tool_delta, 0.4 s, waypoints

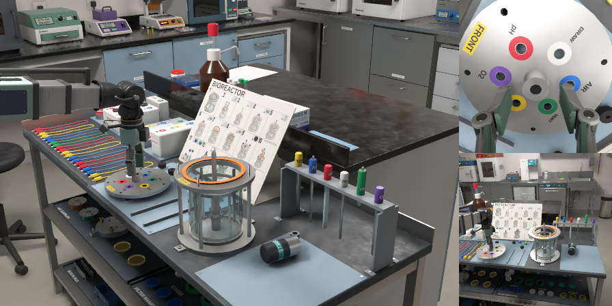R -294 649 1485, 0 100 0, 23 0 97, 52. Base. Camera 1501, -1 38 93, 100 2 0

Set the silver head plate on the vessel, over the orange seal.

R499500527499501500500
